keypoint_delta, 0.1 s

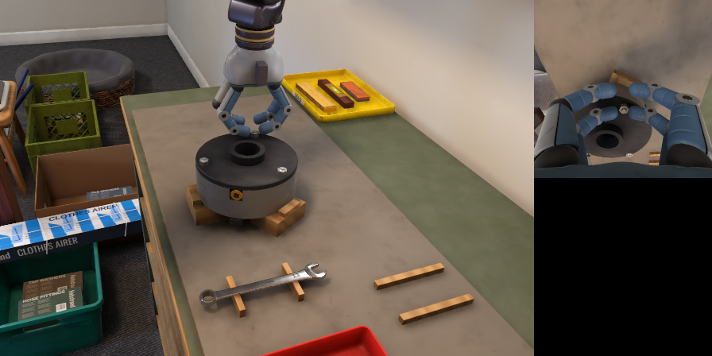R -10 380 706, 0 100 0, 96 0 29, 15, tips 18 -15 130, 18 15 130, -18 15 130, -18 -15 131. Base. Camera 483, 2 56 83, 100 -4 0

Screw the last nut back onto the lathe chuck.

R494500496512500493482500508t500506500i500496500m500495500r500505500
